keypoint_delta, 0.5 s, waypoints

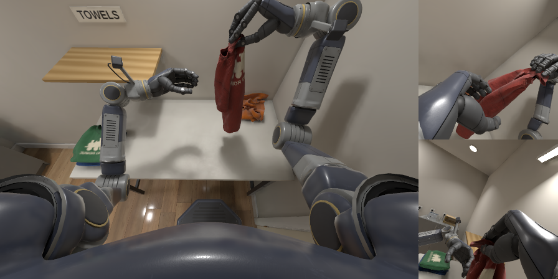R 65 182 401, -79 60 -8, -61 -77 21, 0, tips 14 37 125, 21 50 125, 4 49 126, -13 47 122, -27 49 109. L -59 310 392, 96 9 -25, -25 1 -97, 50, tips 15 -14 125, 21 -79 126, 4 -80 125, -13 -80 122, -27 -82 109. Base. Head 0 60. Camera 694, 0 87 50, 100 0 0

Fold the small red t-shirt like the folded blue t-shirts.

R498501503502499494501499493t504530487i499483492m501491495r500500500l500500500 L499499501497500494500500503t500501500i500500500m500500500r500500500 B500500500 E500499
